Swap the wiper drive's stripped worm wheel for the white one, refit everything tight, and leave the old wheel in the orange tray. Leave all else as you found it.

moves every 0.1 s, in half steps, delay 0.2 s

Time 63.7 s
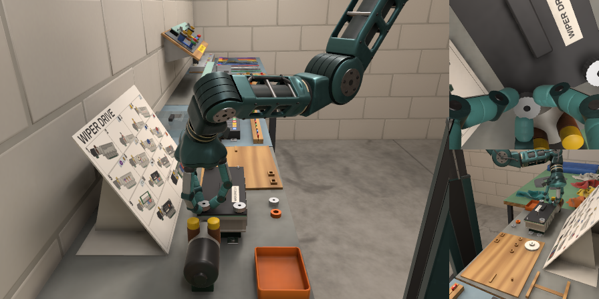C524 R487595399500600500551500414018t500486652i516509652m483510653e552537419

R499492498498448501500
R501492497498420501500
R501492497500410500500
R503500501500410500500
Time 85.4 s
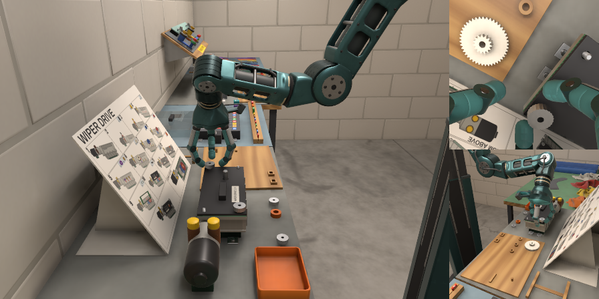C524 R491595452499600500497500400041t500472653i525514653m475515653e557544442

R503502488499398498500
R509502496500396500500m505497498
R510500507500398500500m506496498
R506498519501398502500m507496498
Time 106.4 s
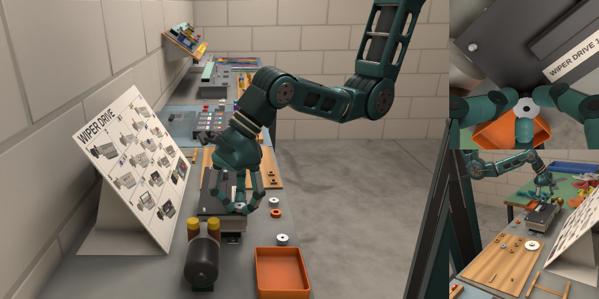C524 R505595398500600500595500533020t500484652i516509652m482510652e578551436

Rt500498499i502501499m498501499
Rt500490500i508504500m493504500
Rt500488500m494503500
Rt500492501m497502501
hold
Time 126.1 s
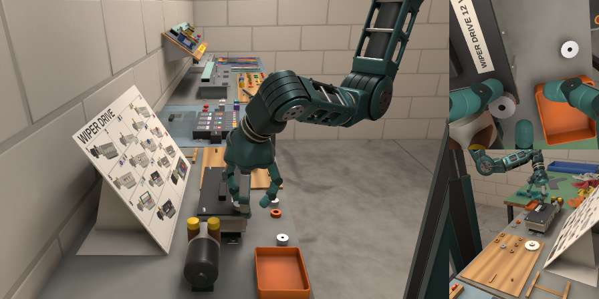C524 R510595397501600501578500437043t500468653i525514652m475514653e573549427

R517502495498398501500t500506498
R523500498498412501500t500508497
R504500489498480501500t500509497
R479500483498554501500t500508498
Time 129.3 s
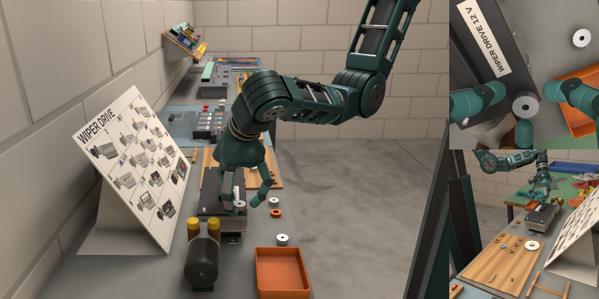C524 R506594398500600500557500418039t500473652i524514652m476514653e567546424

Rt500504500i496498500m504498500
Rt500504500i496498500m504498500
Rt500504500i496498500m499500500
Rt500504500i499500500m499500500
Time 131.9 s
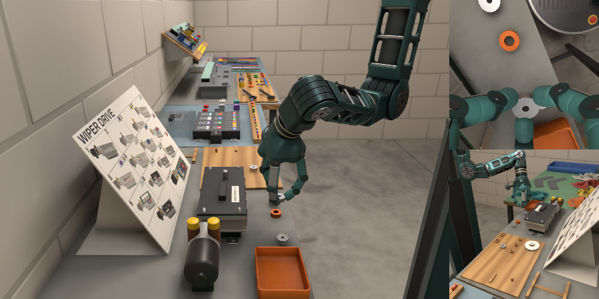C524 R528602414499600500556500417019t500485651i516509652m482510652e589553440

R500544500
R503524501
hold
hold
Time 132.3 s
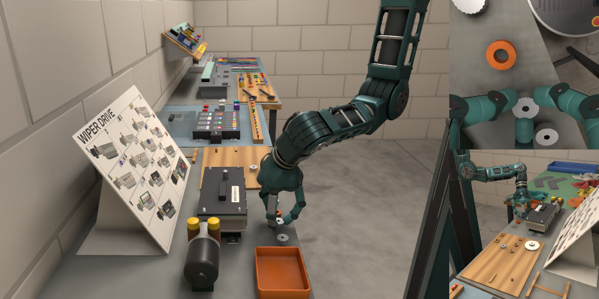C524 R529617414501600500556500417019t500485651i516509652m482510652e589553441

hold
hold
hold
R500500500
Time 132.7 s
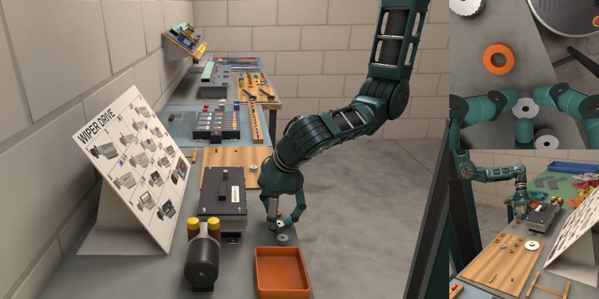C524 R529618414500600500556500417019t500485651i516509652m482510652e589553441

R498500501
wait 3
Rt500507497i489494495m511494495
Rt500499500i499500500m501500500
Ri501500500m499500500
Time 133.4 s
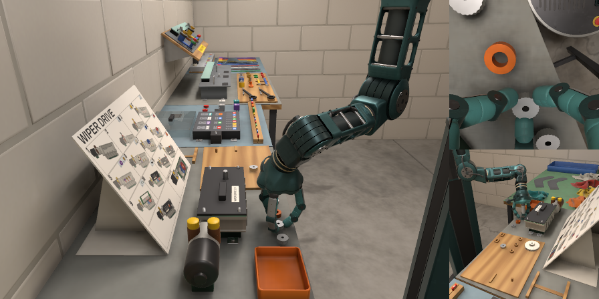C524 R528618414500600500556500417019t500485651i516509652m482510652e589553441

Rt500499500i501501500m499501500
Rt500499499i501501499m499501499
Rt500498500i502501500m498501500
Rt500490500i507504500m493504500
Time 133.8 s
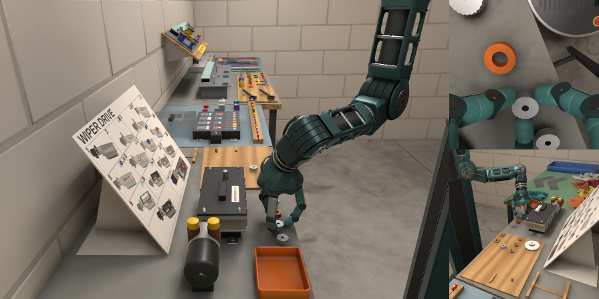C524 R528618414500600500556500417023t500482652i517510652m481511652e589553441

hold
Rt500493501m497502500
Rt500497501
R500488500
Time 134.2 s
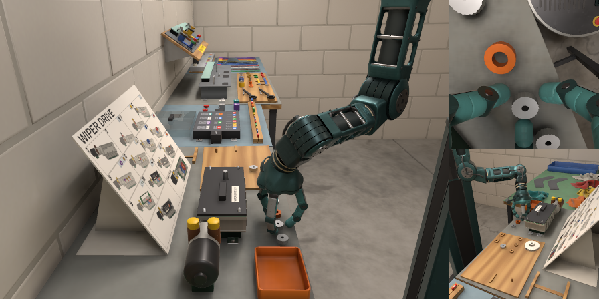C524 R528618414500600500556500417038t500473652i523514652m475515652e589553441

R500466500
R500438500
R500410500
R492396501500494500500
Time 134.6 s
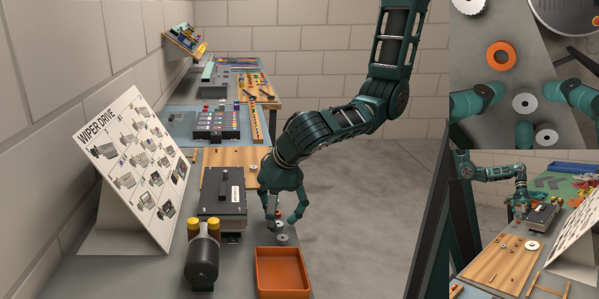C524 R528613414500600500556500417040t500472653i525514652m475514652e589553441

R479394503500482500500
R465418505500466500500
R449458507500452500500
R439488510502442499500
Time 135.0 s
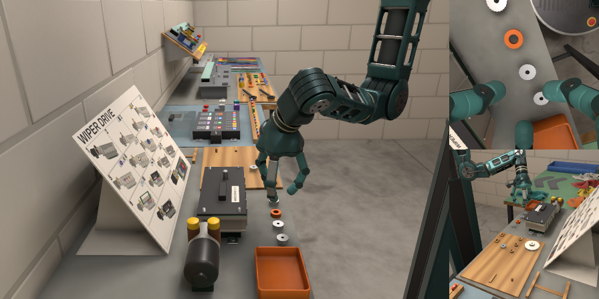C524 R527594414500600500561500420040t500472653i525514652m475514652e587553440

R437498510500440500500
R439500510500440500500
R439500511500440500500
R443500510499446503500
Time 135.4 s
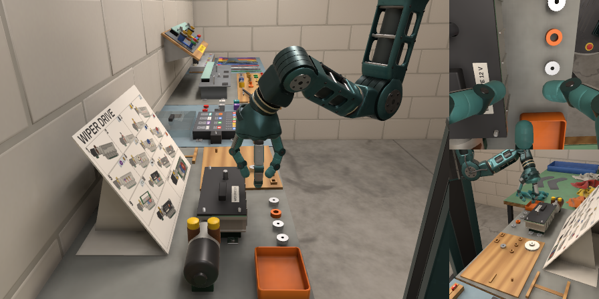C524 R513588416501600500589499455040t500472653i525514652m475514652e582552438

R451500508499454503500
R466500506501466502500
R479500503500478500500
R492500501498490501500
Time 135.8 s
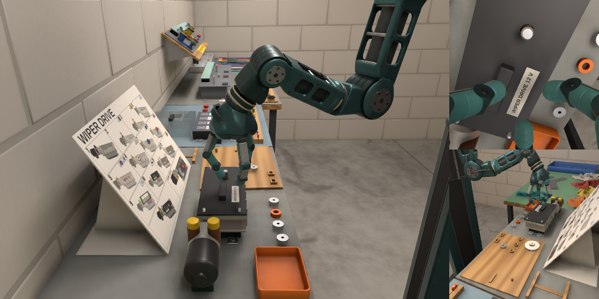C524 R502588418500600500600500491040t500472653i525514652m475514652e577551439

R498500501
hold
hold
hold
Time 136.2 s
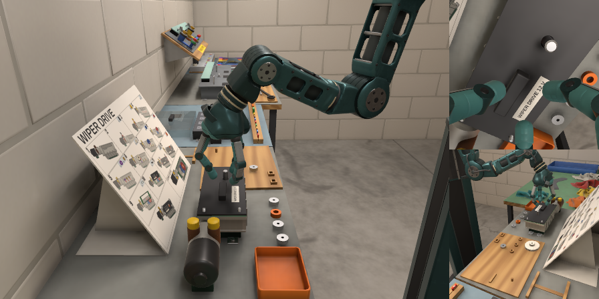C524 R500588418500600500600500498040t500472653i525514652m475514652e576551439

R500518500
R500534500
R500538500
R498528501
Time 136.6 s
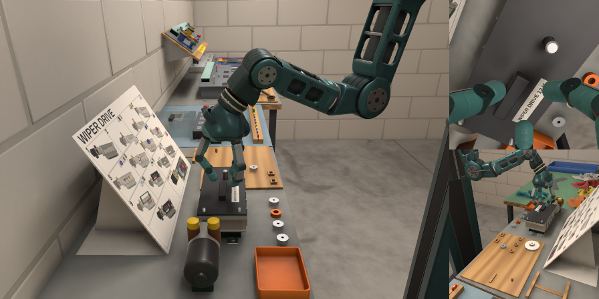C524 R500591418500600500600500498040t500472653i525514652m475514652e577551439

R500516500
hold
hold
hold
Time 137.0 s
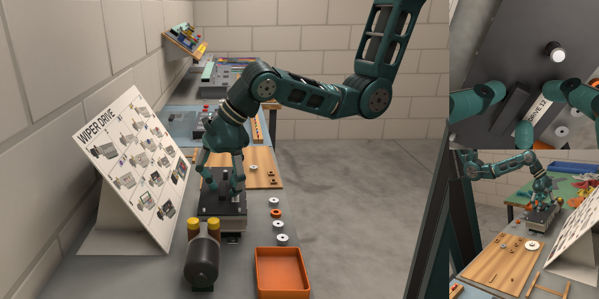C524 R500596418500600500600500498040t500472652i525514652m475514652e578552440

Rt500503500i498499500m502499500
Rt500505500i496498500m504498500
Rt500505500
Rt500505500i496498500m504498500
Rt500505500i496498500m504498500
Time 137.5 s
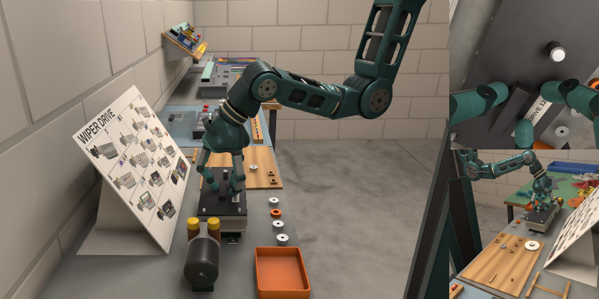C524 R500596418500600500600500498035t500475652i522513652m477513652e578552440

Rt500499500i496498500m504498500
Rt500499499i496498500m504498500
Ri496498500m504498500
Ri496498500m504498500
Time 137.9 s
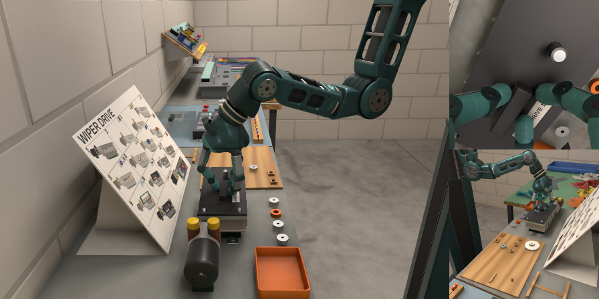C524 R499596418500600500600500498026t500477652i518510652m482510652e578552440

Ri496498500m504498500
Rt500499500i496498500m504498500
Ri496498500m504498500
Ri496498500m504498500
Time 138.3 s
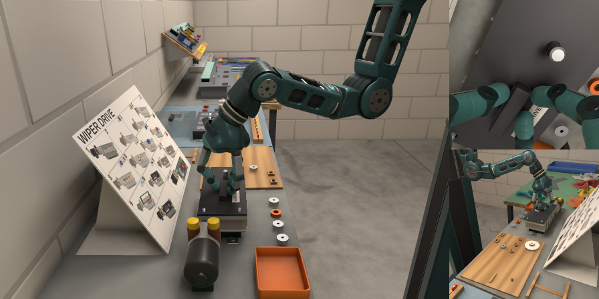C524 R500596418500600500600500498020t500475652i513508652m487508652e578552440

Ri496498500m504498500
Ri496498500m504498500
R498502501i496497500m501500500
Ri495497500m499500500
